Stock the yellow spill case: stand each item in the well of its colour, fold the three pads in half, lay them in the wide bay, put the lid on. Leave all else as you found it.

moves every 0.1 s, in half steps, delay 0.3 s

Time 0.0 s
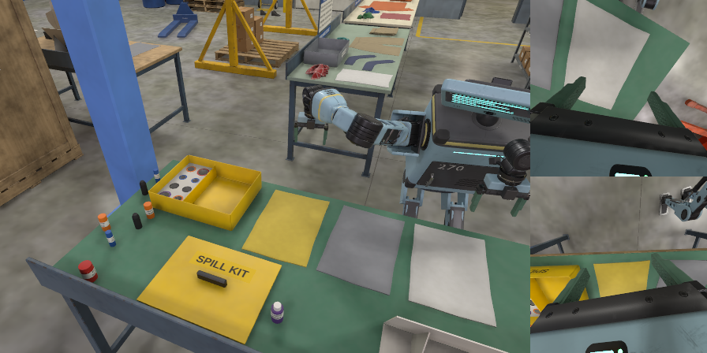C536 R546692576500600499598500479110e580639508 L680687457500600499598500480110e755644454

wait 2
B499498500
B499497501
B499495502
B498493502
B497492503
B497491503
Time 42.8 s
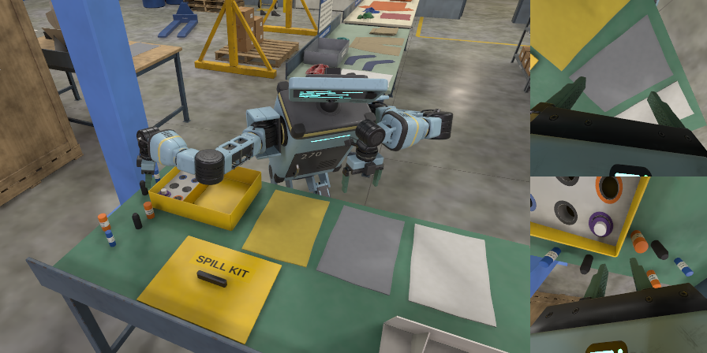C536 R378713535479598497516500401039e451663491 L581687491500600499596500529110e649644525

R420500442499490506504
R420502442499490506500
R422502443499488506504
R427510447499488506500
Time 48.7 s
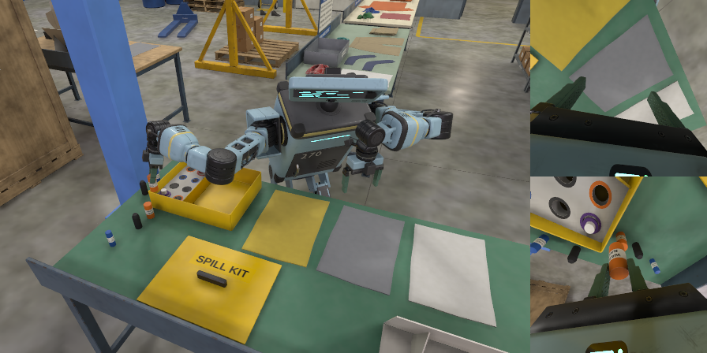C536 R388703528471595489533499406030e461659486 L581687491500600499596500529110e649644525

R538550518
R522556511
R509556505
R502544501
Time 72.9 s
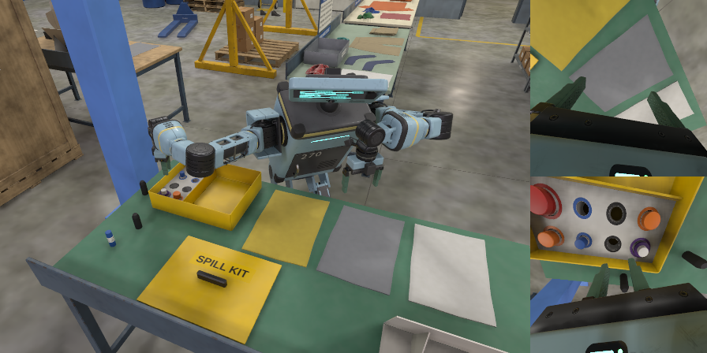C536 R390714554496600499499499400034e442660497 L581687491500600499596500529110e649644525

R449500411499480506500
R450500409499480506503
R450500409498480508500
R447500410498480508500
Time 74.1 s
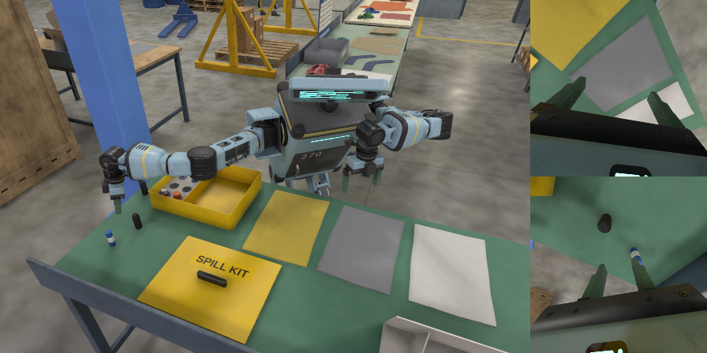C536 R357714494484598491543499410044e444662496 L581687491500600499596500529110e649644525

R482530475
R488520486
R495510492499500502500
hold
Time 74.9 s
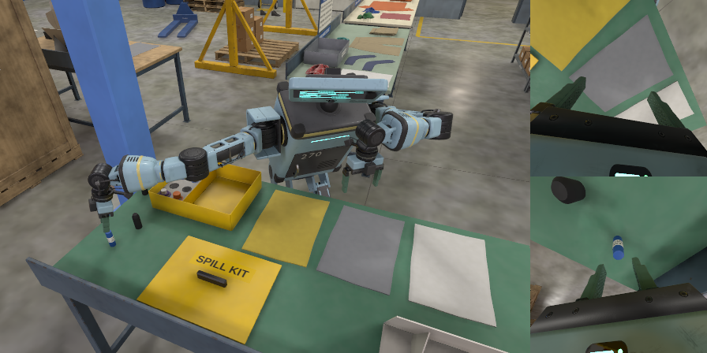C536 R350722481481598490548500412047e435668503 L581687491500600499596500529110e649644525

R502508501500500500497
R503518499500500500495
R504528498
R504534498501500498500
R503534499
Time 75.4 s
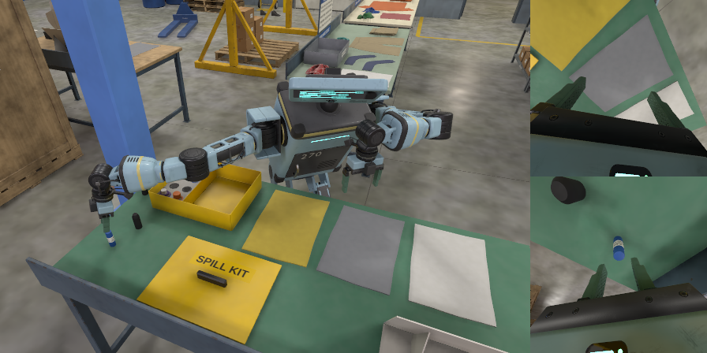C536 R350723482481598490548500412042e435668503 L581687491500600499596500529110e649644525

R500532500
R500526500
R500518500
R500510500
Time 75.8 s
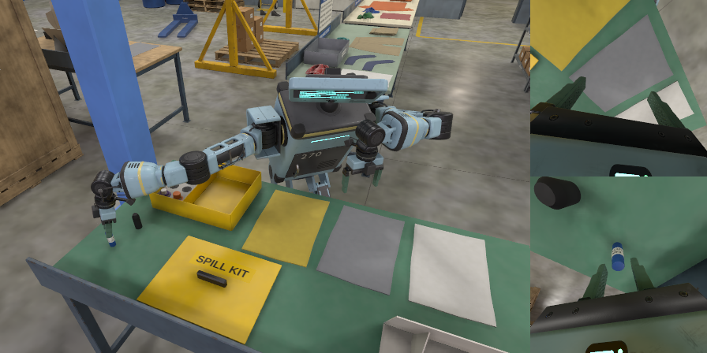C536 R351730481482598490548500412042e436671503 L581687491500600499596500529110e649644525

hold
hold
hold
R500500500500500500495
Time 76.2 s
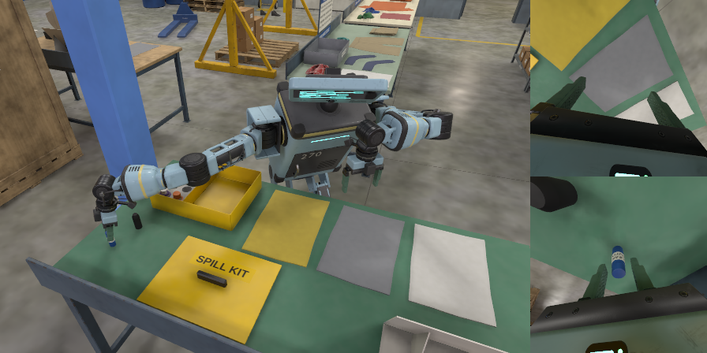C536 R351734481482598490548500412042e435673503 L581687491500600499596500529110e649644525

hold
R500500500500500500495
R500500500500500500497
R500500500500500500495
R500500500500500500495
R500500500500500500495
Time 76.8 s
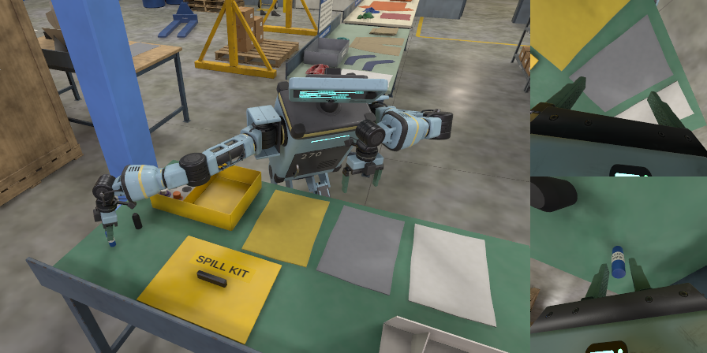C536 R351734481482598490548500412036e435673503 L581687491500600499596500529110e649644525

R500500500500500500495
R500500500500500500495
R500500500500500500495
R500500500500500500495
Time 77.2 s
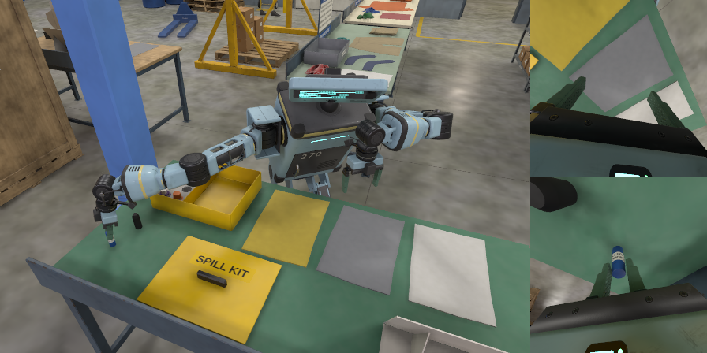C536 R351734481482598490548500412026e435673503 L581687491500600499596500529110e649644525

hold
R500494500500500500495
R500482500500500500504
R502468501
R503456502
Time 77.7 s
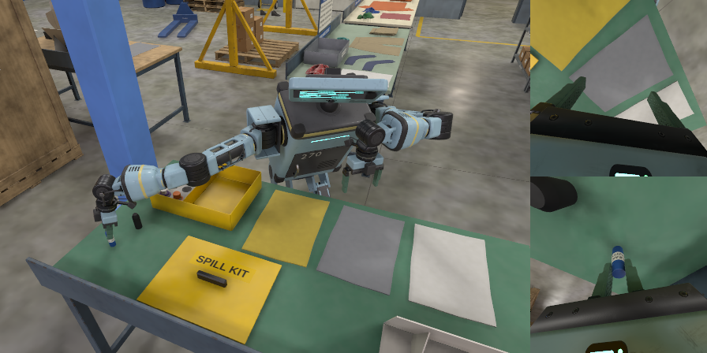C536 R351734481482598490548500412022e435673503 L581687491500600499596500529110e649644525

R504442505
R506430509
R515422518
R526418530
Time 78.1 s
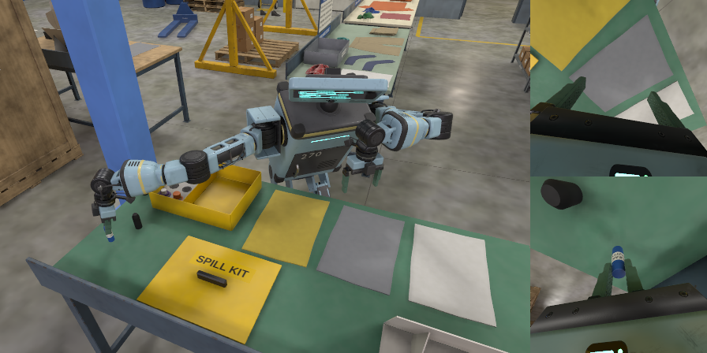C536 R351726481482598490548500412022e436670502 L581687491500600499596500529110e649644525

R538430546500498500500
R549452562500492500500
R558474575501488498500
R562490580501488498500
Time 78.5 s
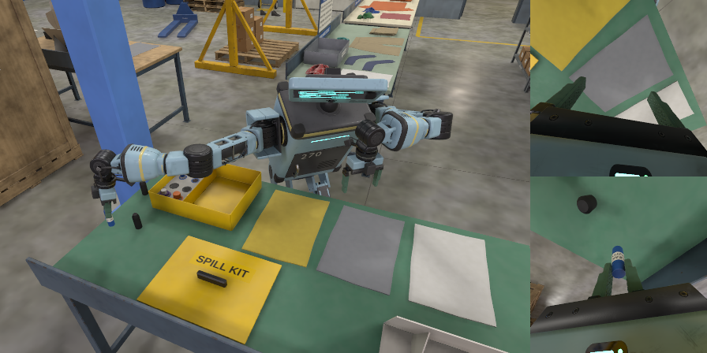C536 R355709487482598490548500413022e440661499 L581687491500600499596500529110e649644525

R563498581503488499500
R563502581503488499500
R563502581501488498500
R562502582501488498500
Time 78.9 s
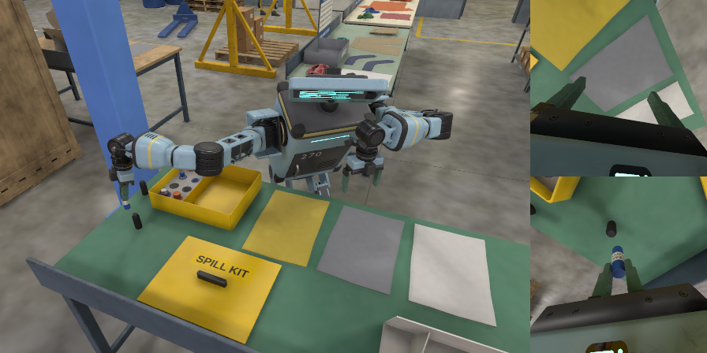C536 R366704501482598488554499416022e450655492 L581687491500600499596500529110e649644525

R562502582501488498500
R563502581501488498500
R563502581501490498500
R562502582503490499500
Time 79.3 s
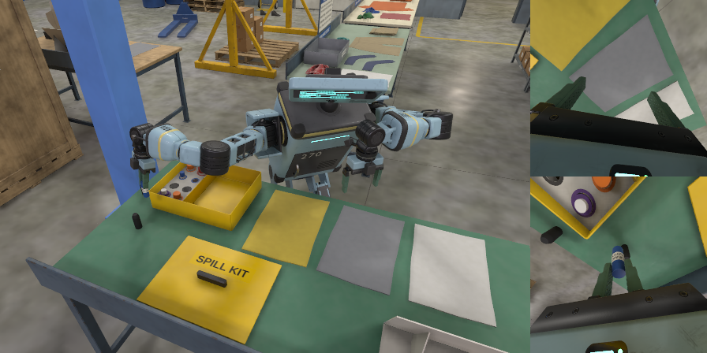C536 R381704520483598487563500422022e456653489 L581687491500600499596500529110e649644525

R562502582503488499500
R562500582501488498500
R562500582501488498500
R562502582501490498500
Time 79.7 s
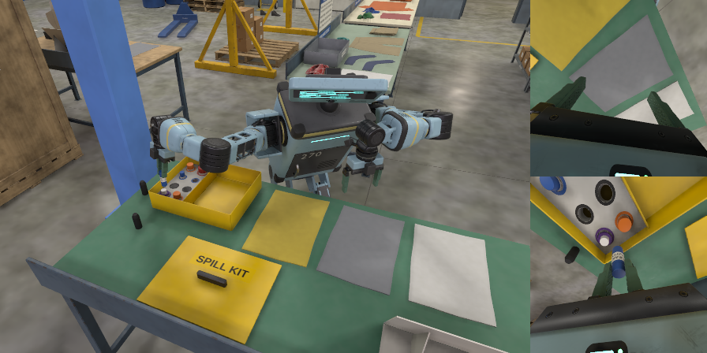C536 R395704538484598486569500427022e456650490 L581687491500600499596500529110e649644525

R558504577500488500500
R554508570500488500500
R543520556501490498500
R532536543
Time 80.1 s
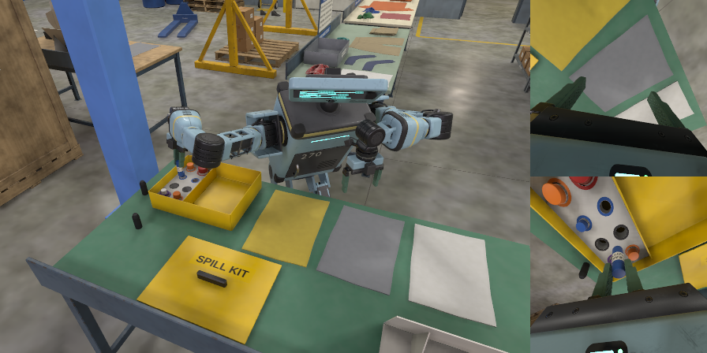C536 R406704553486598484574500433022e451648494 L581687491500600499596500529110e649644525

R521548527
R511554513
R504548505
R501536503
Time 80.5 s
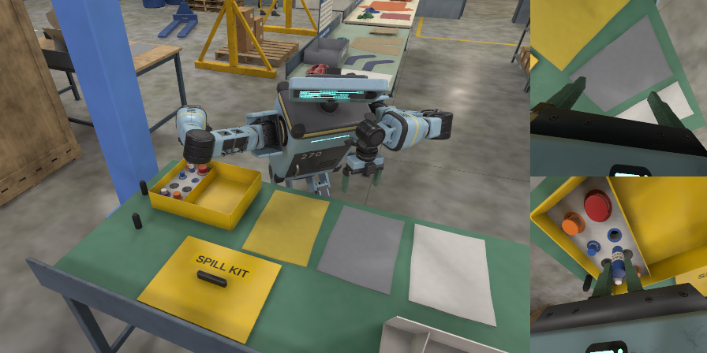C536 R417710567487598483578500438022e442649501 L581687491500600499596500529110e649644525

R500520500
R500508500
hold
hold
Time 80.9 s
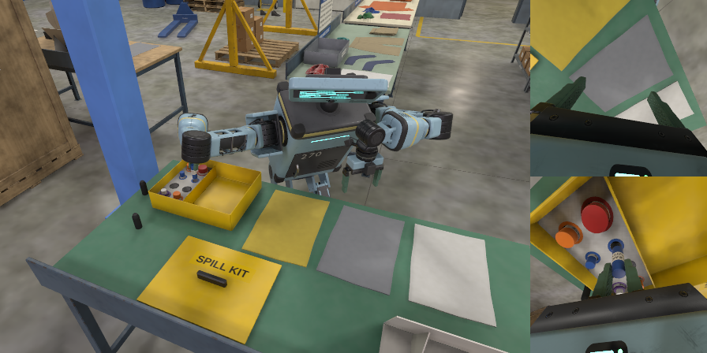C536 R417719568487598484578500438022e439650503 L581687491500600499596500529110e649644525

R497508501
R496516502
R496518502
R499516502
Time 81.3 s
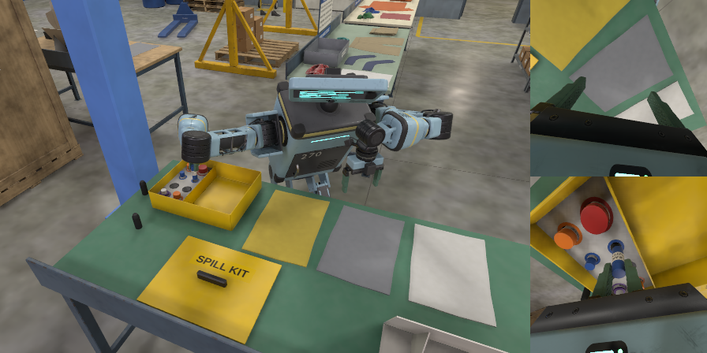C536 R417720568487598484578500438022e439650503 L581687491500600499596500529110e649644525

R499514502
R500514500
R500518500
R500524500
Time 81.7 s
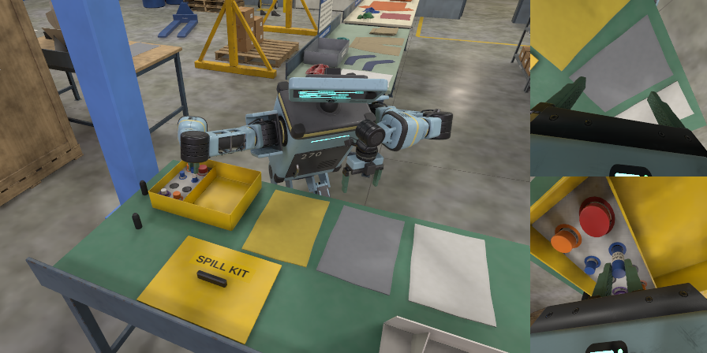C536 R417724568487598484578500438022e438650504 L581687491500600499596500529110e649644525

R500528500
R499528502
R500526500
R500522500
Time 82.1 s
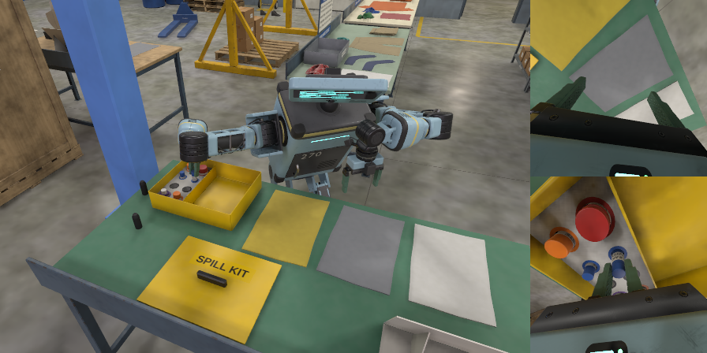C536 R417728568487598484578500438022e437651505 L581687491500600499596500529110e649644525

R500512500
hold
hold
hold
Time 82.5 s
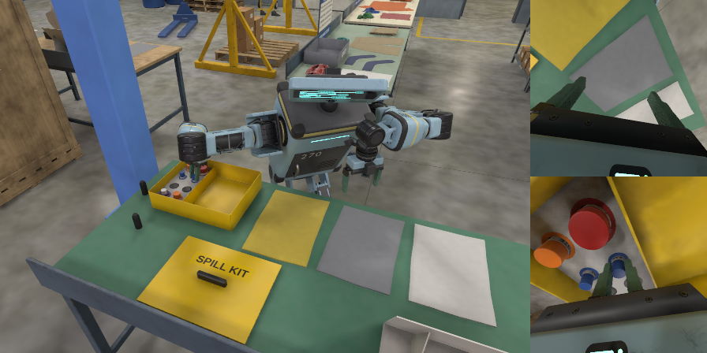C536 R417733568487598484578500438022e435652506 L581687491500600499596500529110e649644525

R500504500500500500510
R500504500500500500509
hold
hold
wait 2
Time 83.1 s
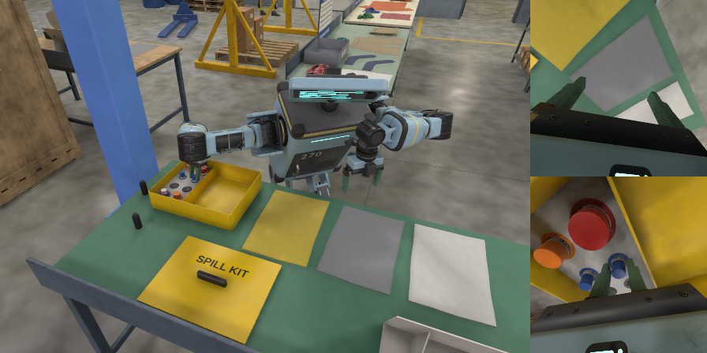C536 R417733568487598484578500438028e435652506 L581687491500600499596500529110e649644525

R500490500
R500476500
R501462498
R499450497
R496442495
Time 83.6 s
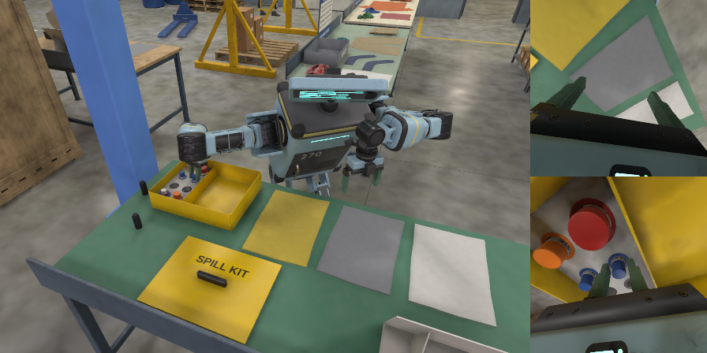C536 R417733568487598484578500438031e435652506 L581687491500600499596500529110e649644525

R489438487501500498503
R472450465502506497500
R459466445502514497505
R446482430503518495500
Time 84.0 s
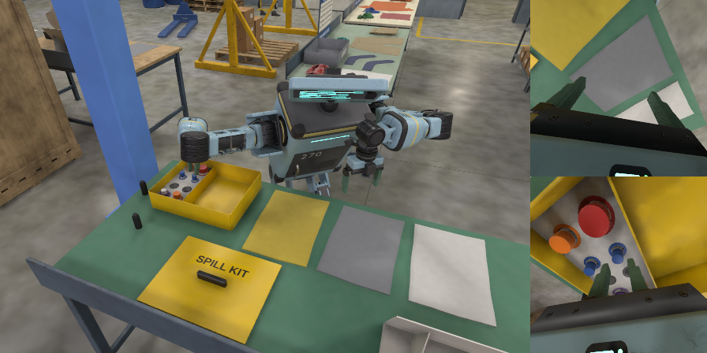C536 R416723568487598484578500438031e438650503 L581687491500600499596500529110e649644525

R441494424504520493503
R437500422506520494500
R438502420506520494503
R440502422504520493500
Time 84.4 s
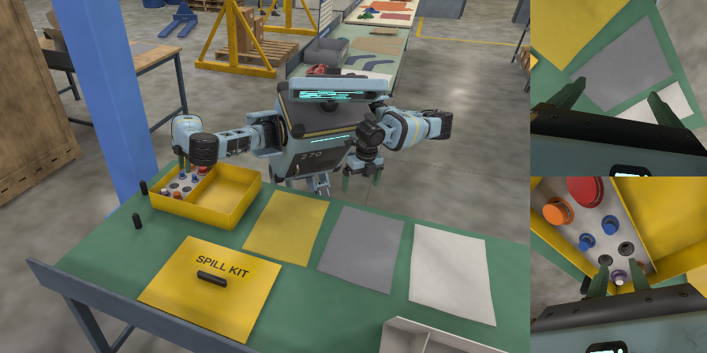C536 R408714557489598487573499431036e448649496 L581687491500600499596500529110e649644525

R440502422503522495503
R440500422503522495500
R440500422506522494500
R440502422506520494500
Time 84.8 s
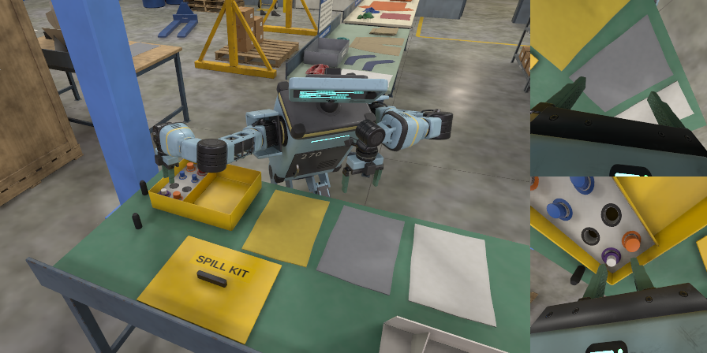C536 R395715540493599493562499421042e454652491 L581687491500600499596500529110e649644525

R441502424503520495505
R446508430503520495500
R452516440503518495500
R462528454501510498500
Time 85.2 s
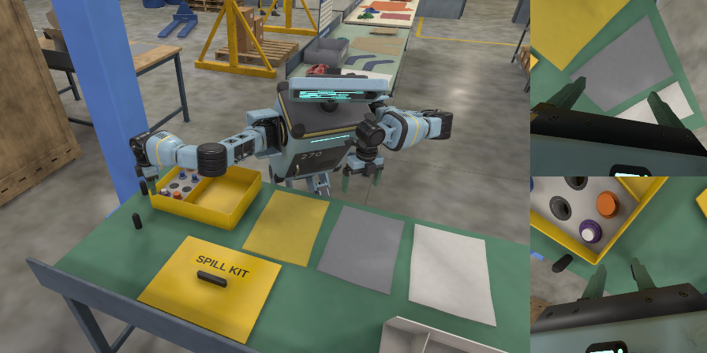C536 R384715525496600497550500413045e453656491 L581687491500600499596500529110e649644525

R472534465
R481530477
R488522488
R495512497
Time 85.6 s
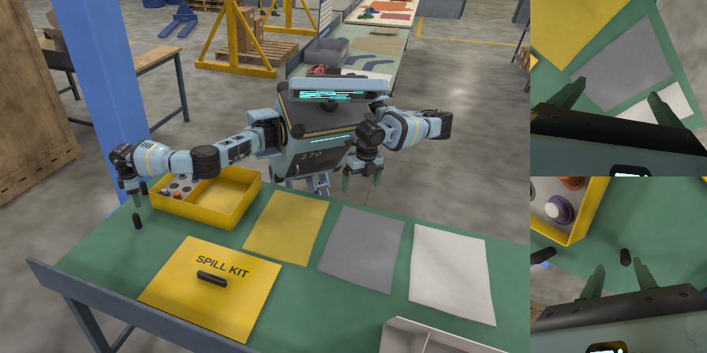C536 R372718509500600501538501407050e447660494 L581687491500600499596500529110e649644525

R498504499
hold
hold
R500508500500502500500
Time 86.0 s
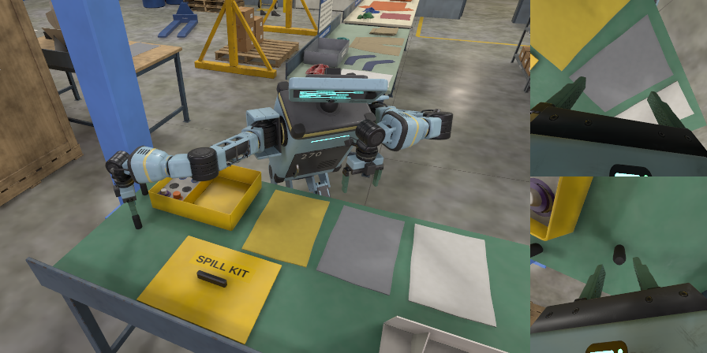C536 R369723506500600500538500407050e445662495 L581687491500600499596500529110e649644525

R500516500500502500496
R501526498
R501532498
R500534500
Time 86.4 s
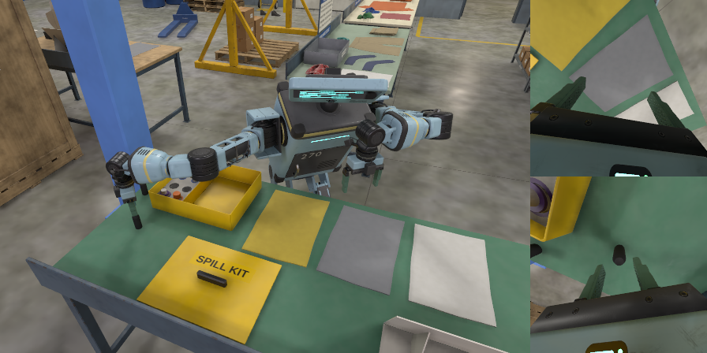C536 R369724506500600500537500407048e445663495 L581687491500600499596500529110e649644525

R500532500
R500526500498500499500
R500518500
hold
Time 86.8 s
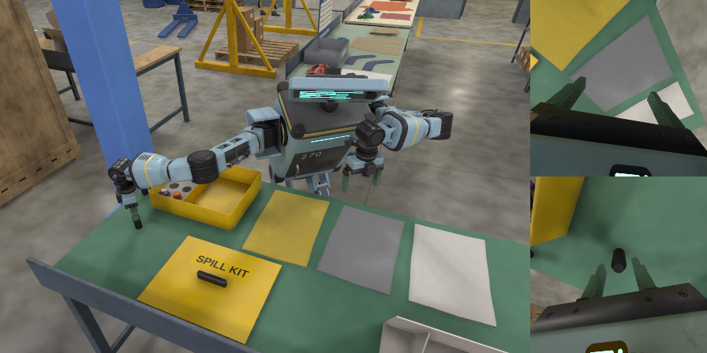C536 R369731505500600500537500407046e445665495 L581687491500600499596500529110e649644525

R500502500
hold
hold
R500500500500500500495
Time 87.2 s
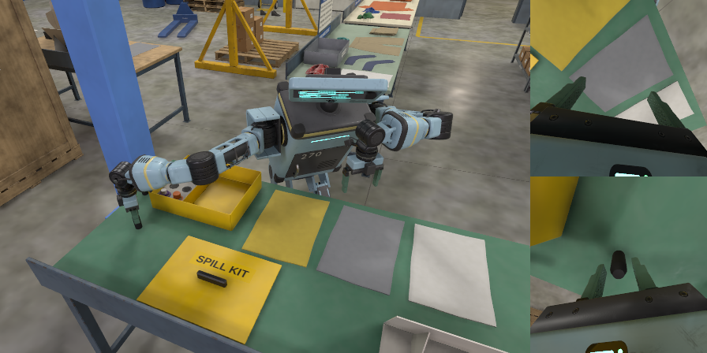C536 R369734505500600500537499407046e444667495 L581687491500600499596500529110e649644525

R500502500
R500502500500500500497
hold
R500500500500500500495
hold
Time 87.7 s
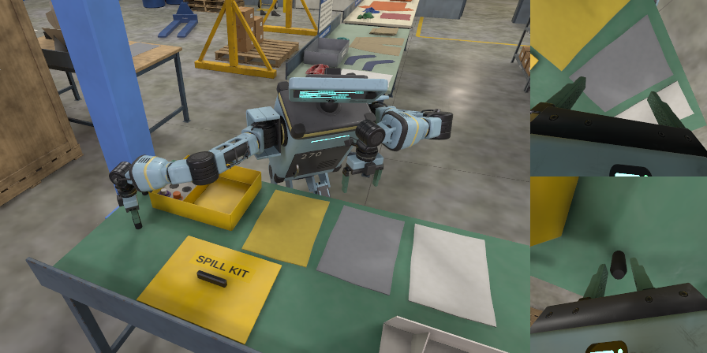C536 R369735505500600500537499407038e444667495 L581687491500600499596500529110e649644525

R500500500500500500495
hold
R500500500500500500495
hold
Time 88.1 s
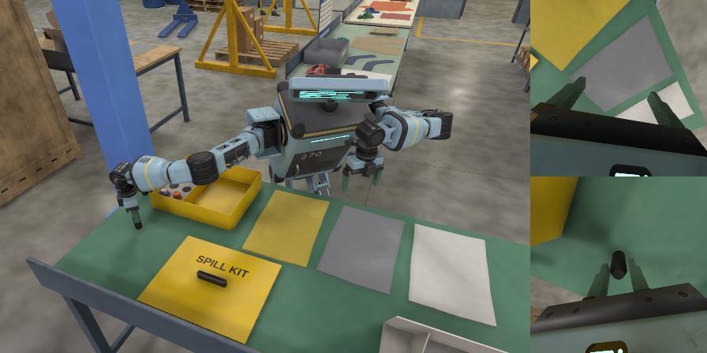C536 R369735505500600500537500407028e444667495 L581687491500600499596500529110e649644525

R500498500500500500495
R500490500500500500504
R500478500
R500462500
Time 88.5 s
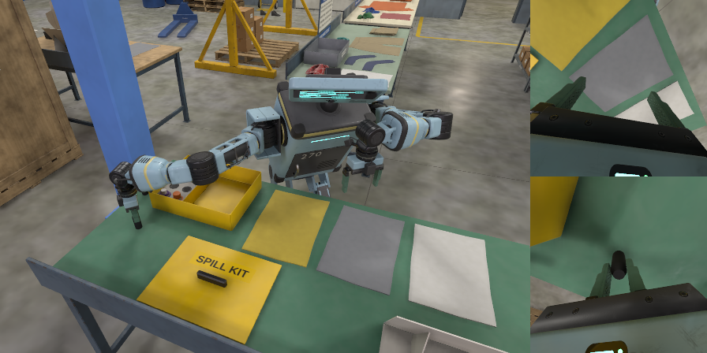C536 R369735505500600500537500407026e444667495 L581687491500600499596500529110e649644525

R502450501
R503436502
R508424507
R517418518
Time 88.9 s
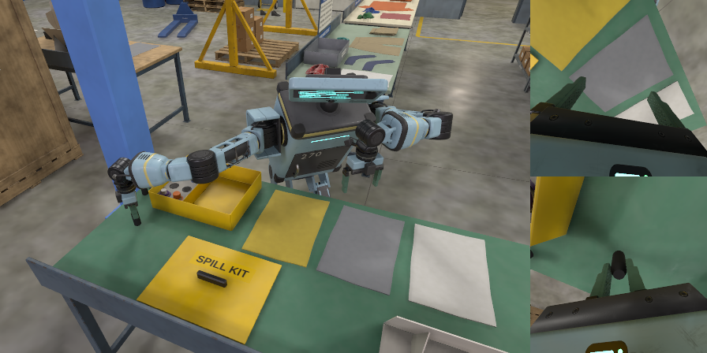C536 R369729505500600500537500407026e444665495 L581687491500600499596500529110e649644525

R529420529
R544440548501504498500
R558462563501508498500
R565482570502510501500
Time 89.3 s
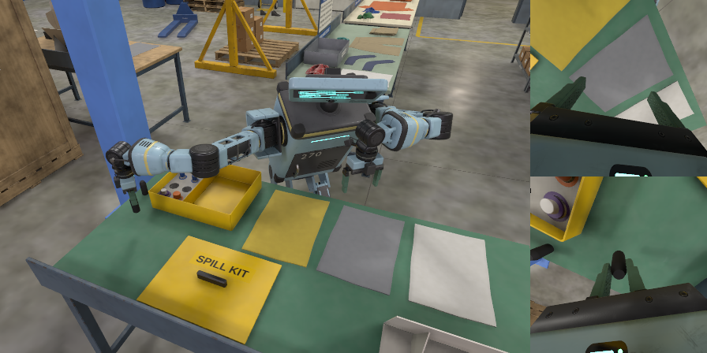C536 R372712508500600499537499407026e447659494 L581687491500600499596500529110e649644525

R568494574502510501500
R568500576501508498500
R567500575501508498500
R568500574501508498500
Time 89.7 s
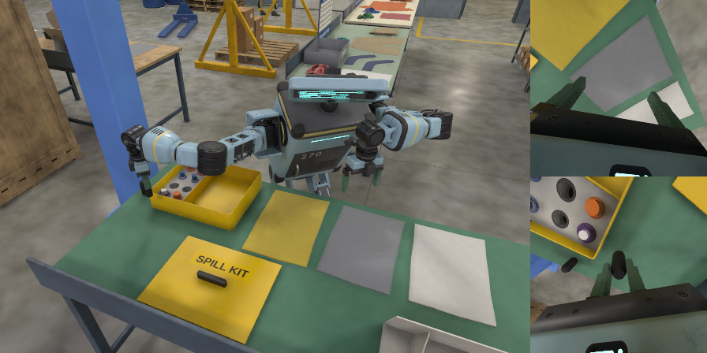C536 R384705522499600500532500405026e453654491 L581687491500600499596500529110e649644525

R568502574503508499500
R562506571503510499500e502492501
R553512563501510498500
R541528548501506498500
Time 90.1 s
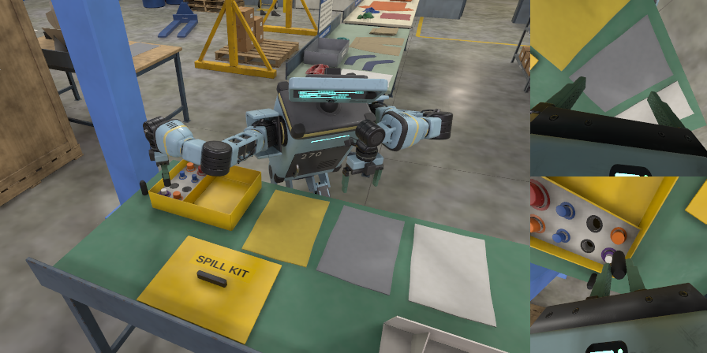C536 R399705538500600499526499403026e457653489 L581687491500600499596500529110e649644525

R529546534
R516552519
R506552509
R501540503
